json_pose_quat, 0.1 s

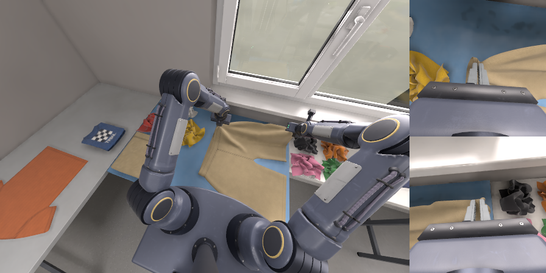R 657 -305 918, 65 0 -76, 1 -100 0, 9. L 598 100 874, 33 0 -94, 0 -100 1, 3. Base. Camera 41 22 1554, 53 18 -83, 32 -95 0
{"right": {"position": [0.657, -0.305, 0.918], "rotation": [0.002, -0.939, -0.003, -0.344], "gripper": 0.009}, "left": {"position": [0.598, 0.100, 0.874], "rotation": [0.002, 0.986, 0.001, 0.167], "gripper": 0.003}, "base": [0.000, 0.000, 0.000]}

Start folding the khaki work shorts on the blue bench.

{"right": {"position": [0.637, -0.306, 0.941], "rotation": [0.002, -0.934, -0.003, -0.356], "gripper": 0.005}, "left": {"position": [0.590, 0.100, 0.885], "rotation": [0.001, 0.983, 0.001, 0.184], "gripper": 0.001}}
